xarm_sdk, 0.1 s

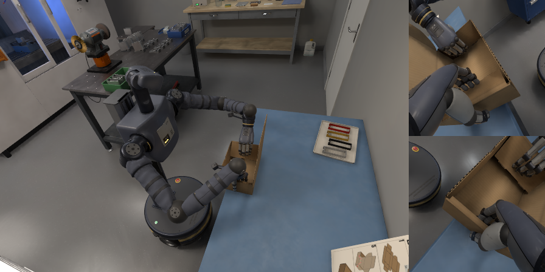R 520 -122 847, 1 -33 -94, -11 94 -33, 5, tips 17 42 123, 21 62 125, 4 61 124, -13 58 121, -28 60 110. L 507 122 876, 0 0 -100, -3 100 0, 57, tips 15 -11 124, 21 -83 125, 4 -84 126, -13 -84 122, -27 -82 111. Base. Camera 691 -714 1783, -33 66 -67, 93 34 -12
right.set_servo_cartesian([519.8, -122.0, 847.1, -160.7, -1.3, -173.8])
right.set_gripper_position(43)
right.move_thumb(16.6, 41.7, 122.7)
right.move_index(21.0, 61.8, 124.7)
right.move_middle(4.3, 61.2, 124.0)
right.move_ring(-12.6, 57.8, 120.9)
right.move_little(-27.7, 60.0, 109.6)
left.set_servo_cartesian([506.6, 121.9, 876.0, 180.0, -0.2, -178.1])
left.set_gripper_position(508)
left.move_thumb(15.1, -11.0, 124.2)
left.move_index(20.9, -83.1, 125.2)
left.move_middle(3.9, -83.7, 125.7)
left.move_ring(-12.7, -83.9, 121.7)
left.move_little(-26.9, -82.4, 111.0)
base.move(0.0, 0.0, 0.0)

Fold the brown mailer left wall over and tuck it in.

right.set_servo_cartesian([520.2, -122.2, 846.3, -159.0, -1.4, -173.8])
right.set_gripper_position(0)
right.move_thumb(17.7, 74.6, 103.7)
right.move_index(19.9, 44.4, 118.5)
right.move_middle(4.5, 55.1, 122.0)
right.move_ring(-11.9, 54.9, 120.0)
right.move_little(-27.7, 59.9, 109.5)
left.set_servo_cartesian([509.5, 122.9, 865.9, 180.0, -0.2, -179.6])
left.set_gripper_position(454)
left.move_thumb(15.1, -16.0, 124.2)
left.move_index(20.9, -78.1, 125.2)
left.move_middle(3.9, -82.4, 125.8)
left.move_ring(-12.7, -78.9, 121.7)
left.move_little(-27.9, -86.4, 109.0)
